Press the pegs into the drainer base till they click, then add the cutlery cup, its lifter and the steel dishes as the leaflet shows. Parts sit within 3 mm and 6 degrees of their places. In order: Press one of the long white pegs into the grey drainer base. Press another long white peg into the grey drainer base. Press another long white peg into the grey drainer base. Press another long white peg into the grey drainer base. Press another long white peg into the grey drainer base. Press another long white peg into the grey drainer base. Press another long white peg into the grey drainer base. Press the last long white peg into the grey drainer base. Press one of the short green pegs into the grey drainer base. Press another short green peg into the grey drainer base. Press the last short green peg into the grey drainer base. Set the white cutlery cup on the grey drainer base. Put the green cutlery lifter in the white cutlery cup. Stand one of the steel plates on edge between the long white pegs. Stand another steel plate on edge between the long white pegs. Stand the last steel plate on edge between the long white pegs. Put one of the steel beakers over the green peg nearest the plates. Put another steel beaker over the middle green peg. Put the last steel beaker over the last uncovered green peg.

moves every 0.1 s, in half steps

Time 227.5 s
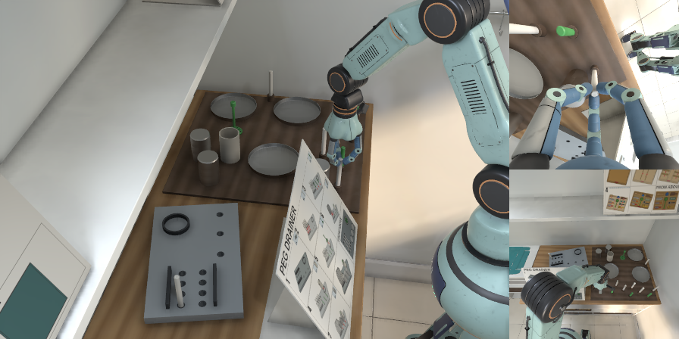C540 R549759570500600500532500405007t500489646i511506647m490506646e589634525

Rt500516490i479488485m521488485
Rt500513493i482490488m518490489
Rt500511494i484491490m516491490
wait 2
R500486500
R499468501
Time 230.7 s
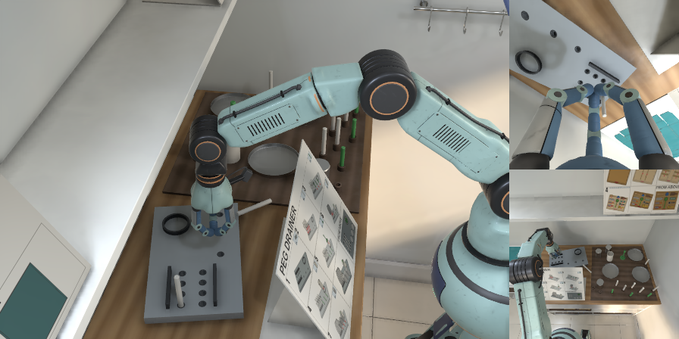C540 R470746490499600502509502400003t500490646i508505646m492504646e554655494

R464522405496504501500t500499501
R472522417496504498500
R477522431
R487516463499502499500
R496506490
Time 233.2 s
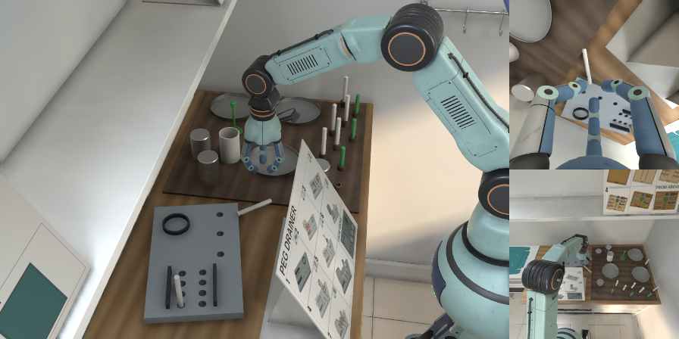C540 R499745549500600499498499400026t500479647i518510647m482510647e569643517

R522500550
R516500535
R509500519
R504500507
hold
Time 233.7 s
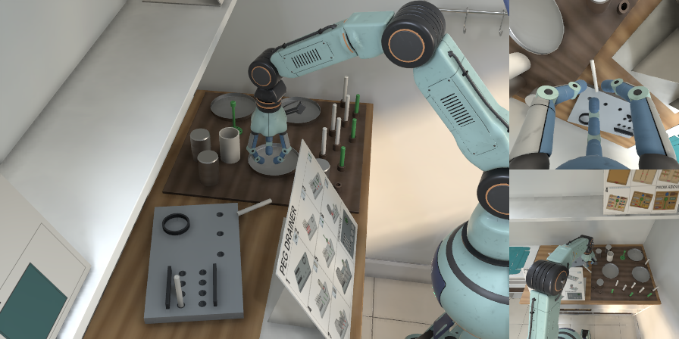C540 R502745556500600500498500400026t500479647i518510647m482510647e570643520

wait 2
Rt500496501i503502501m497502501
Rt500481505i517510505m483510505
Rt500460505i536521505m464521505
Rt500449500i545526500m454527500
Rt500458495i539522495m462522495
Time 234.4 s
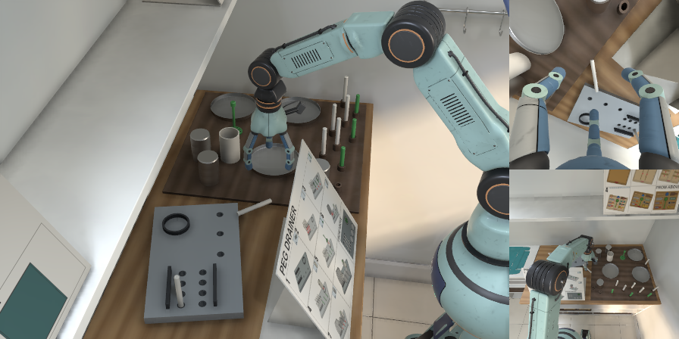C540 R502745556500600500498500400113t500434651i555532652m445532652e570643520

hold
Rt500490497
Rt500496499m496502498
hold
hold
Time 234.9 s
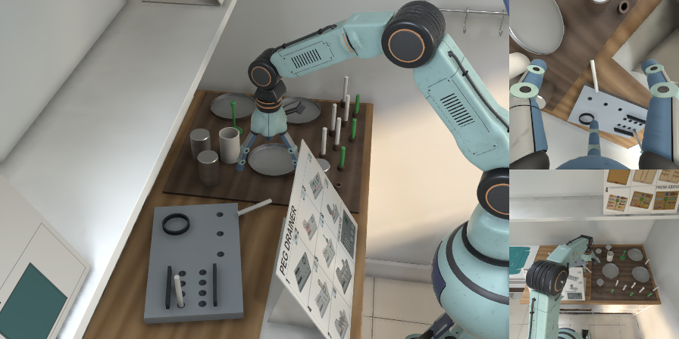C540 R502745556500600500498500400142t500418647i571541647m429541647e570643520

R500502500t500501500i499500500m501500500
R497512500499492501500t500513500i489494500m511494500
R497522500497484503500t500512500
R497528500496480504500t500511500i490494500m509494500
R497532500496476504500t500507499i491495499m509495499
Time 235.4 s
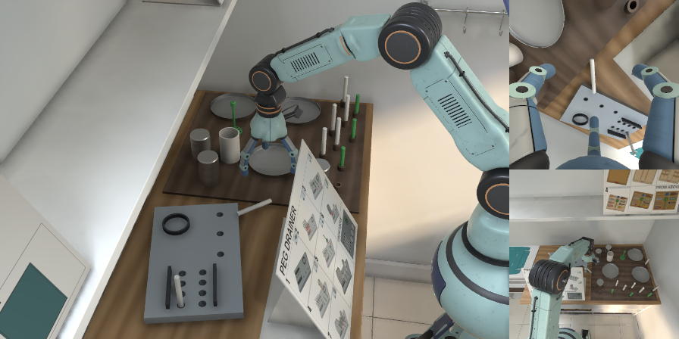C540 R501750556498600497510497401122t500431647i559534647m440534647e569645521

R494536500496474504500t500506500i490494500m510494500
R494536500494474503500t500505500i490494500m510494500
R494536500494476503500t500506500i489494500m511494500
R496538498496474504500t500507500i490494500m510494500
R496536498494474505500t500508500i490494500m510494500
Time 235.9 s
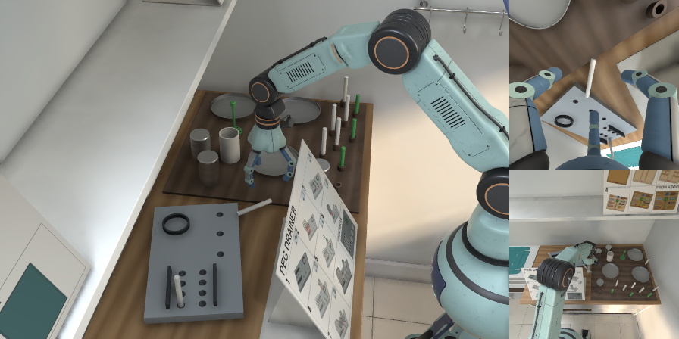C540 R500760555497600491534493406092t500441647i544525647m456526647e565650525

R496536498496474504500t500509500i490494496m510494496
R494536500496474504500t500509500i490494493m510494493
R496536498496474504500t500509500i490494489m510494489
R496532501496476504500t500508500i489494489m511494489
R496530501496478504500t500511493i490494492m510494492
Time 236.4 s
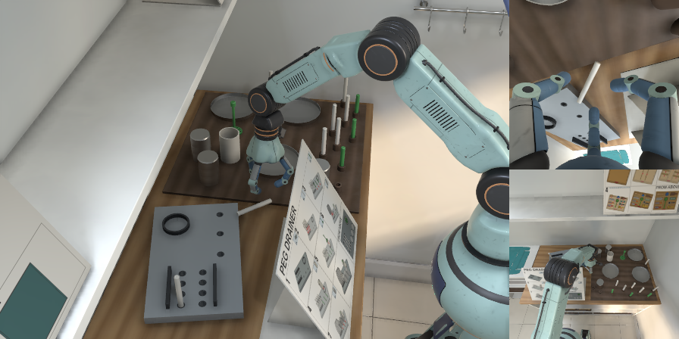C540 R498769555496599486556491418058t500454647i528516635m472516635e561655528

R497524500496484504500t500512490i490495496m510495496
R499518499497488503500t500512488i494497499m506497499
Rt500512491i495497500m505497500
Rt500509495i497498500m503498500
R500500500t500507498
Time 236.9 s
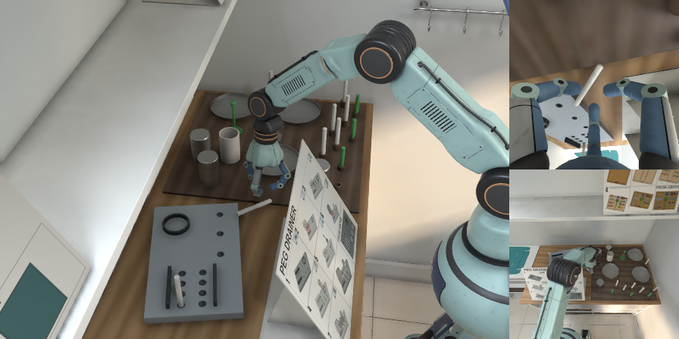C540 R498772555495599484562490422033t500472633i519511633m481511633e560658530

Rt500505500
Rt500505500
hold
Rt500504498i496498498m504498498
Rt500500499i499500500m501500500
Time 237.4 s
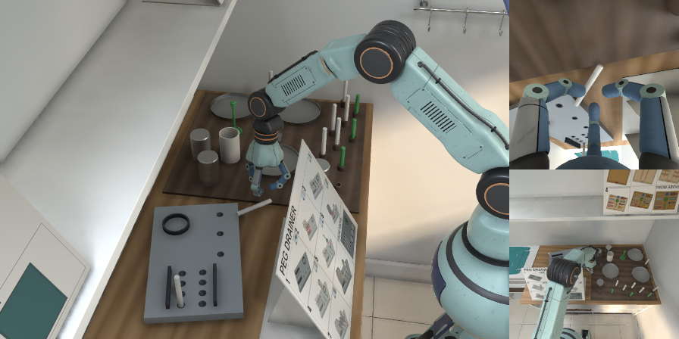C540 R498772555495599484562490422025t500478632i517510632m483510632e560658530

Rt500502499i496498498m504498498
Rt500500501i501501501m499501501
Rt500501501
Ri502501501m498501501
R500502500t500496500i505502500m495502500
R500514497i504502500m496502500
R499528493500502500500
R499532493
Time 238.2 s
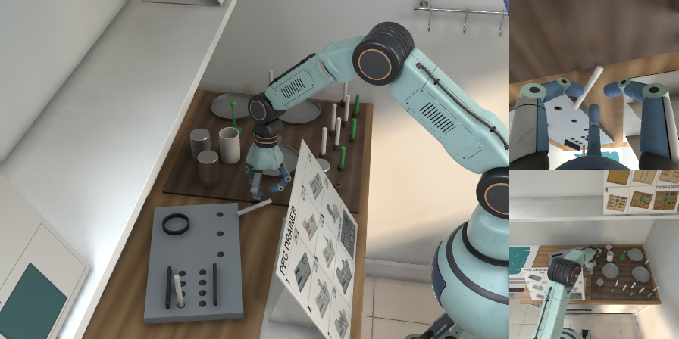C540 R498776554495599484561490422033t500475632i521512632m479512632e559659530

R497532494500502500500
R499528496500502500500
R499524496500502500500
R500520497
R500520497
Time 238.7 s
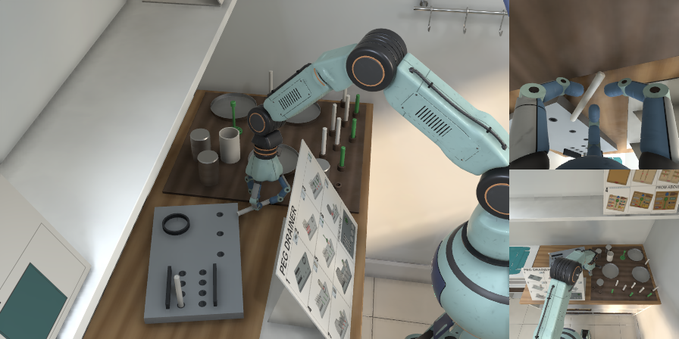C540 R497783553495599484560490421034t500475632i521512632m479512632e556663531

R500516497
R499510499
R499504499
hold
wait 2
Rt500506500i496498500m504498500
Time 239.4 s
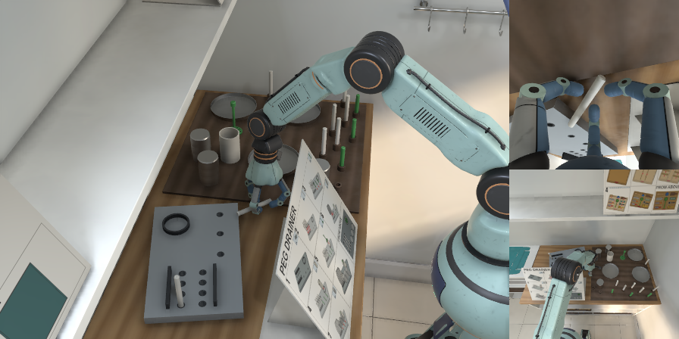C540 R497785553495599484560490421034t500475632i521512632m479512632e555665531

hold
Ri496498500m504498500
Rt500503500i496497500m504497500
Rt500503500i496497500m504497500
Rt500503500i496498500m504497500
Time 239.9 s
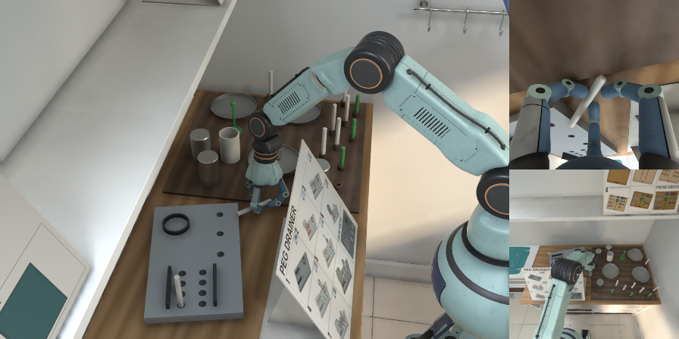C540 R497785553495599484560490421021t500482633i516509632m484509633e555665531

Rt500504500i496498500m504498500
Rt500499500i496498500m504498500
Ri496497500m505497500
Ri501500500
Rm505497500
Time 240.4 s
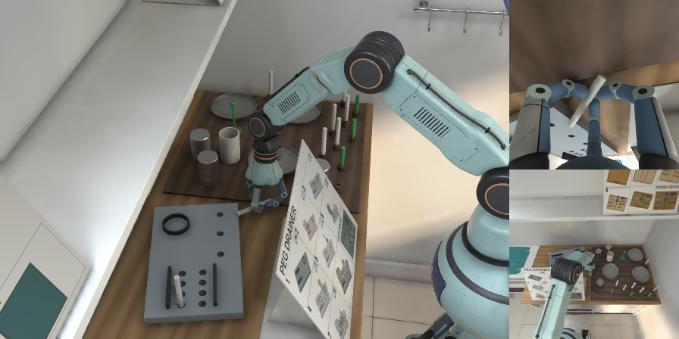C540 R497785553495599484560490421014t500481633i511507633m489507633e555664531

Ri502501500m505497500
Rm505497499
Rm505496499
Rt500503499i497498498m503497497
Rt500506497i494497496m504496495
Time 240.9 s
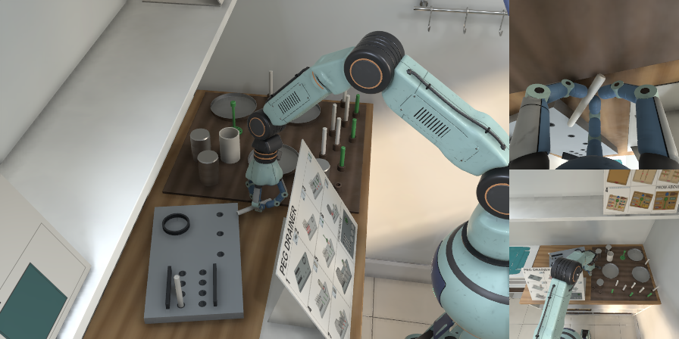C540 R497785553495599484560490421013t500481633i513507633m494505634e555664531

Rt500507497i493496496m505496494
hold
Rm505495496
hold
hold
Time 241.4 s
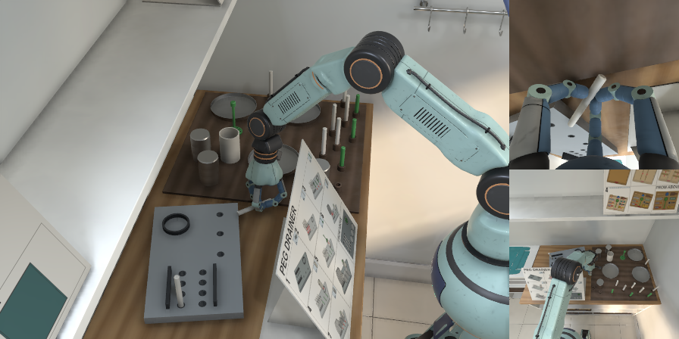C540 R497785553495599484560490421008t500482633i509506631m495505632e555665531

R500490500
R500480500
R500476500
R500476500
R500476500
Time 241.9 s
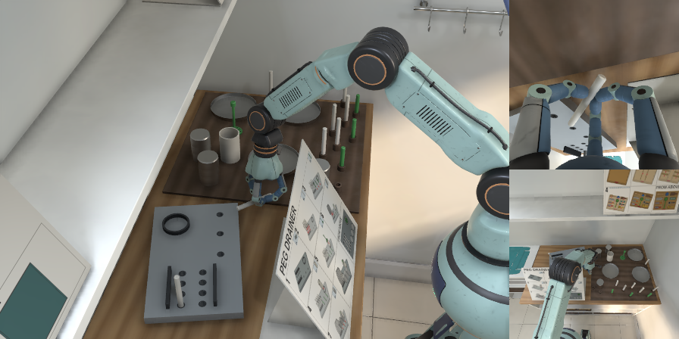C540 R497780553495599484560490421008t500482633i509506630m495505632e557662530

R501476501
R501486501
hold
hold
R498478504499504499500
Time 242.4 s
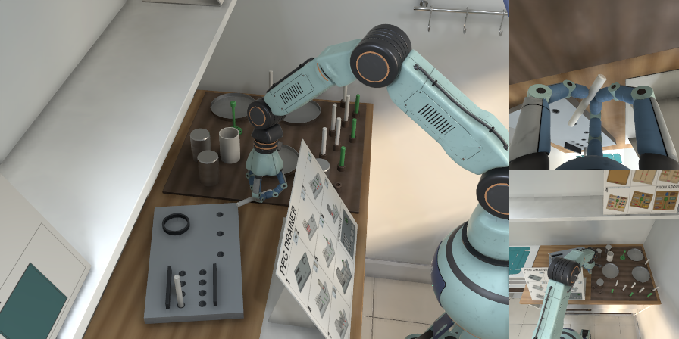C540 R497777553495599484560490421008t500482633i509506630m495505632e558660530

R498456510494508497500
R501450513490514495500
R504456516488522492500
R505458517485526489500
R506460519485528489500
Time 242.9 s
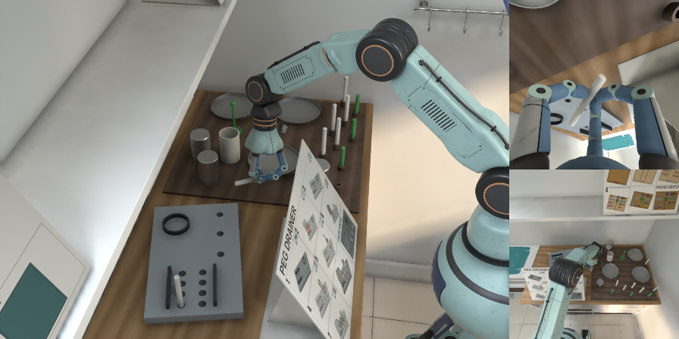C540 R498764557498597474543478412008t500482633i509506630m495505632e561658532

R508464520483530491500
R509466519482530489500
R513468520481530488500
R513470520482528489500
R515472522483528491500
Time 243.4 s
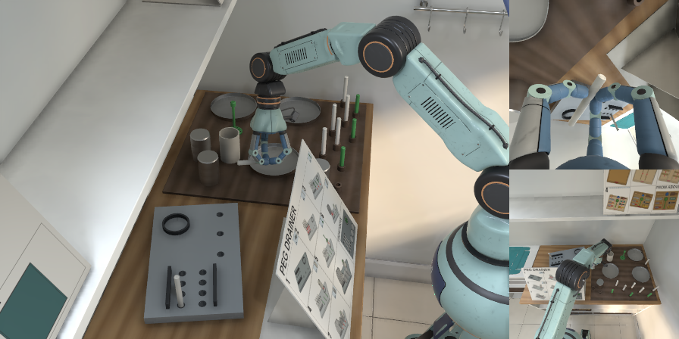C540 R501754562498591460515460409008t500482633i509506630m495505632e564659538

R518474522483530488500
R519478521482530489500
R519480521482528489500
R522482521482528489500
R523482519482528489500
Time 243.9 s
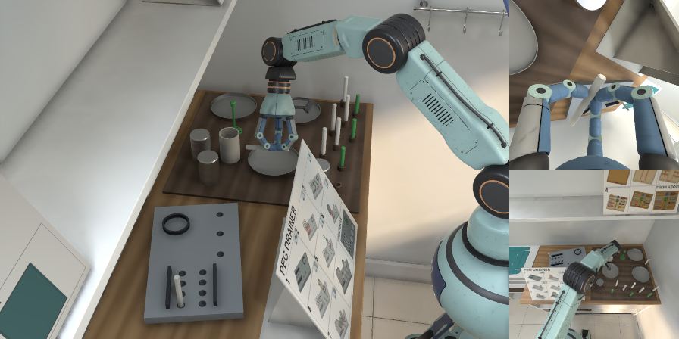C540 R507748567494584446485446417008t500482633i509506630m495505632e567661545

R523484519482528489500
R526486519481530488500
R528488518482528489500
R526488517481528491500
R526488517481528491500
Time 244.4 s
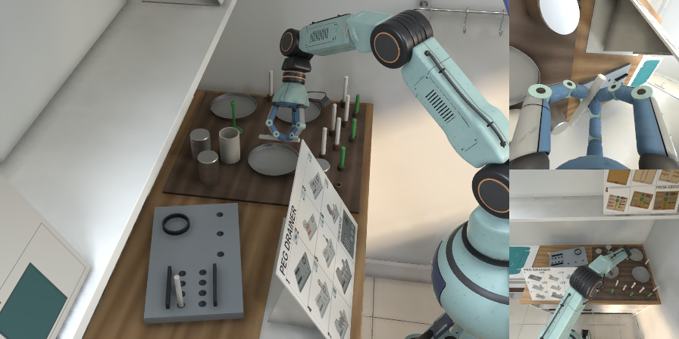C540 R513744572485575435458436436008t500482633i509506630m495505632e572662551

R528492515481528491500
R529492514479528489500
R528492512479528489500
R529494511481528491500
R529496511481528491500
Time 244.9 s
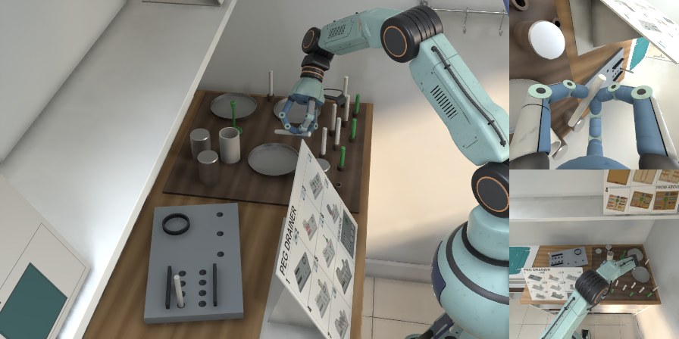C540 R521742575473564428438431462008t500482633i509506630m495505632e579661556

R529496508479526489500
R529498508479526489500
R528500507479526492500
R530498505479528492500
R528500504479526492500
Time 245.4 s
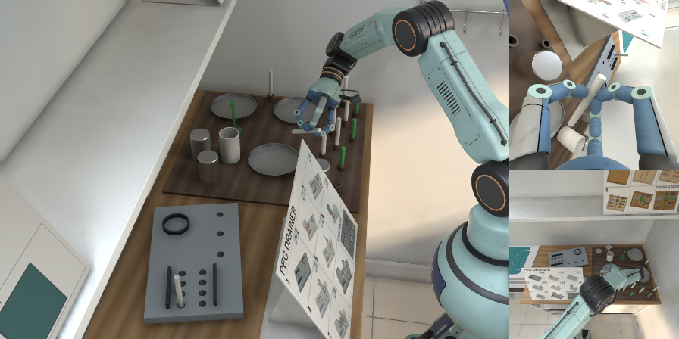C540 R528741577459552425426433494008t500482633i509506630m495505632e585660559

R527500502479526492500
R525502501479526492500
R527502500479526492500
R526502498478526493500
R526502498478526493500
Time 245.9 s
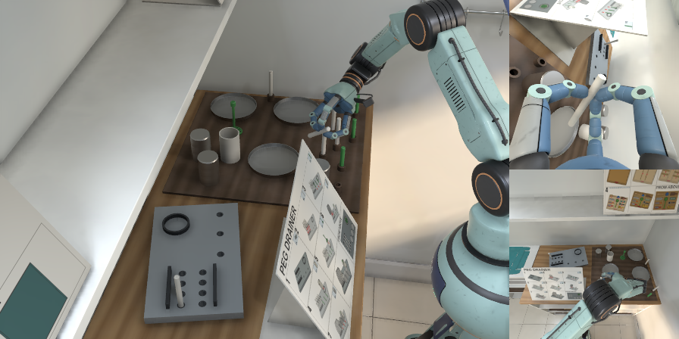C540 R535741577444540428424440526008t500482633i509506630m495505632e592658561

R524504497478526493500
R523506495476526495500
R521508494476526495500
R520508492476526495500
R519508491478526496500
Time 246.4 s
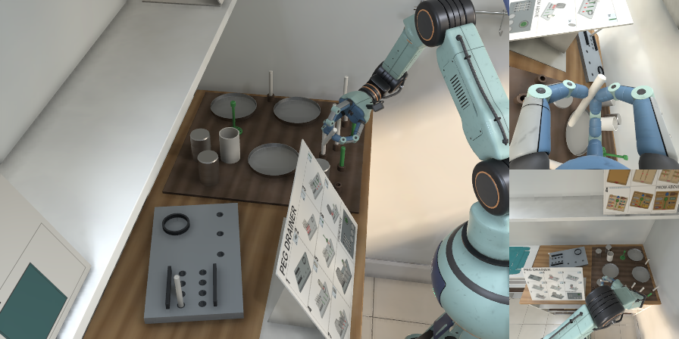C540 R540742576428528436432453557008t500482633i509506630m495505632e597657563

R519508491476526498500
R517510492476526498500
R516512491476526498500
R513512488476524498500
R512512489475526499500
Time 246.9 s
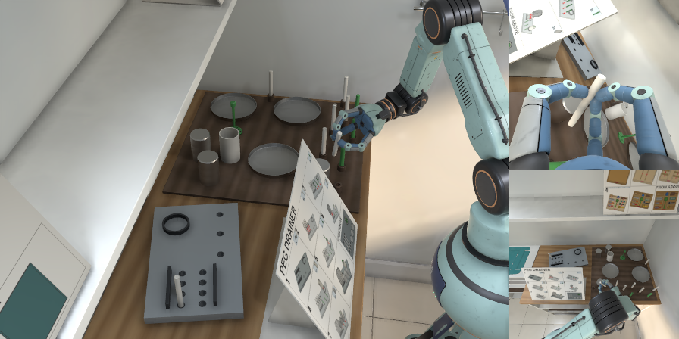C540 R544745574414516451448471581008t500482633i509506630m495505632e602657565

R510512491476526500500
R509514489476526500500
R509516489476524500500
R507518490474524502500
R505520490476524503500
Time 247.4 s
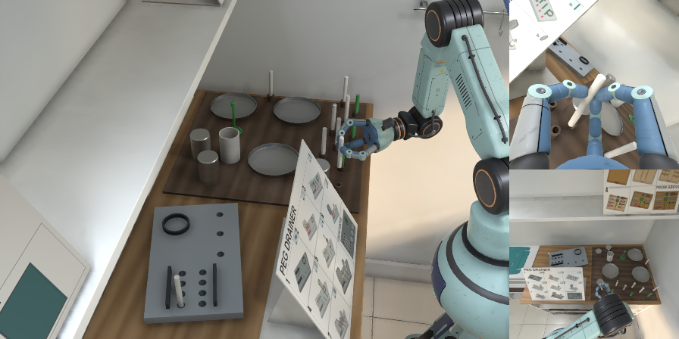C540 R546749572405506471470491595008t500482633i509506630m495505632e604661568

R505522490479524503500
R503528492483520502500
R500532494489512502500
R500532497493506501500
R501526499
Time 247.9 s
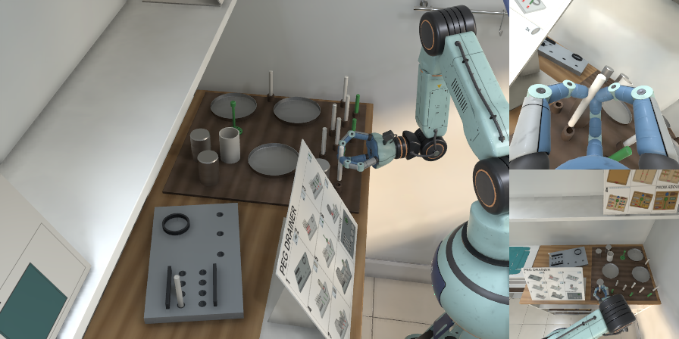C540 R547757571402501483483503598008t500482633i509506630m495505632e603669573

R501516499
hold
hold
hold
R497506506
R497512508
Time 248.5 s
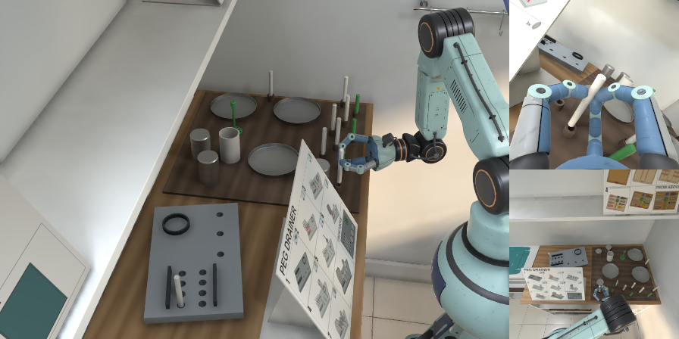C540 R547758571402501483483503598008t500482633i509506630m495505632e603671574

R497514506
R498512504
R499512501
R500512500
R500514500
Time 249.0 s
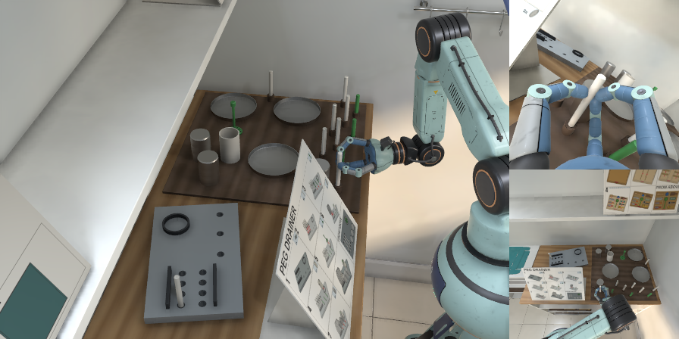C540 R546762572402501483483503598008t500482633i509506630m495505632e602675576

R500516500
R500516500
R500516500
R500510500
hold
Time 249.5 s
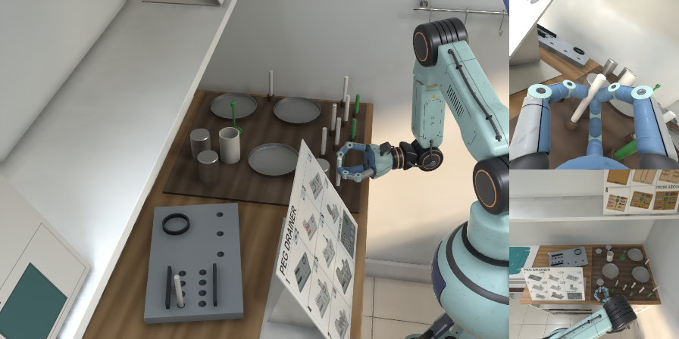C540 R546766572402501483483503598008t500482633i509506630m495505632e602679578

hold
Rt500504498m503496497
Rt500501499i499499499m501499499
Rt500499500i501501500m499501500
Rt500497500i503502500m497502500
Rt500495500i505503500m495502500
Rt500488500i511506501m482508500
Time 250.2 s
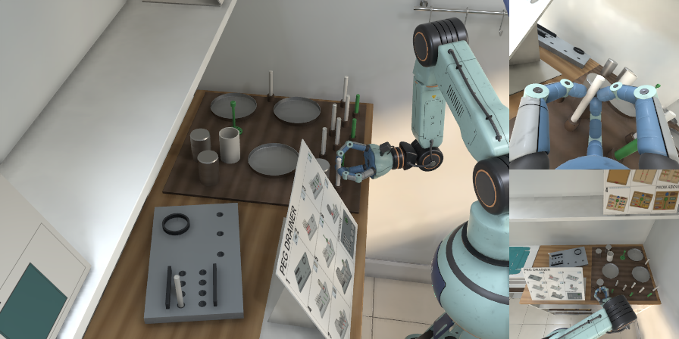C540 R546766572402501483483503598016t500478633i512508630m492507632e602679578

Rt500492500i511505502m484507500
Rt500497500i509504502m488505501
Rt500502499
hold
hold
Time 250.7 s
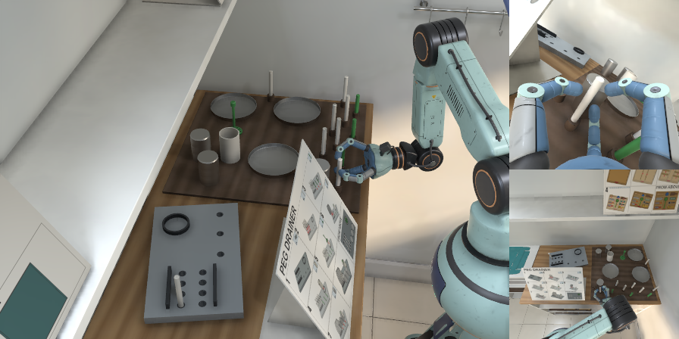C540 R546766572402501483483503598036t500474632i522513632m478513633e602679578

hold
hold
hold
hold
hold
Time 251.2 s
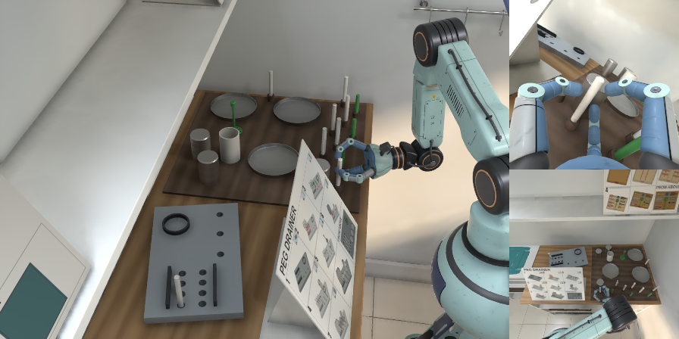C540 R546766572402501483483503598036t500474632i522513632m478513633e602679578

R517500503
R532498506
R538496506
R537490507
R527472505
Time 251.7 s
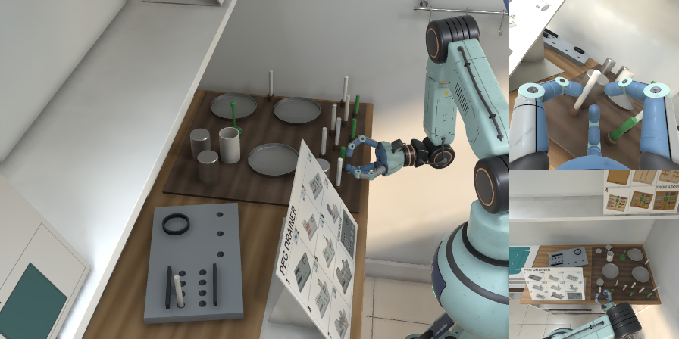C540 R554764573401501483483503599036t500474632i522513632m478513633e609678579

R515454502
R508436500
R503424500
R500426500
R500440500
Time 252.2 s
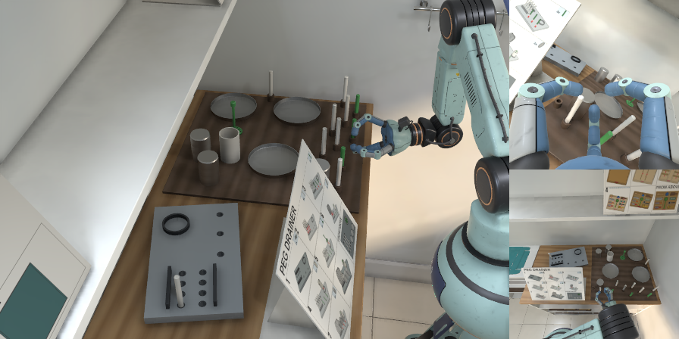C540 R556746573401502483483503598036t500474632i522513632m478513633e612661570

R499456501
R499470501
R500486500
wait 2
Rt500500501
Rt500494506i506504506m494503505
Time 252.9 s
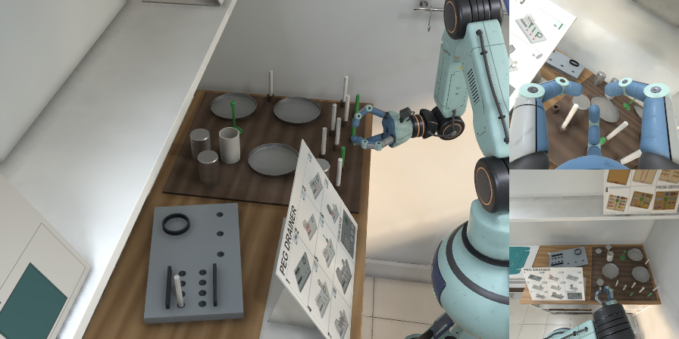C540 R556741573402501483483503598036t500474632i522513632m478513633e613655566

Rt500479513i521512514m479512513
Rt500459515i533519515m467519515
Rt500457509i539522509m462522509
Rt500464501m473516502
Ri519511498m481511498
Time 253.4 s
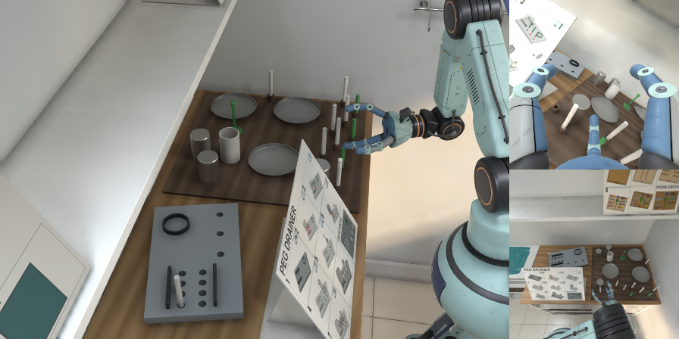C540 R556741573402501483483503598129t500427648i562536649m438536648e613655566

Rm491505498
hold
R500500500503500500500t500505500i496498499m505497499
R499500501507496499500t500517500i490495500m510494500
R499500501510490496500t500514500i490495500m510494500
